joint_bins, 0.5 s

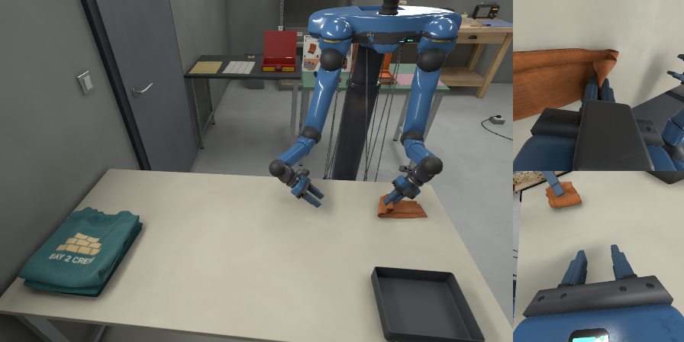R joints 29 20 78 59 -104 90, 553 -269 56, 26 81 -53, 95 -30 0, 45. L joints -9 14 95 31 -97 13, 532 29 40, 9 -53 -84, -8 -85 52, 10. Torso joints 597. Base. Camera 1444 -433 907, -78 -9 -62, -9 100 -3

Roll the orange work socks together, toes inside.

128 128 128 128 128 128 123 118 132 136 103 115 136 163 128 128 128 128
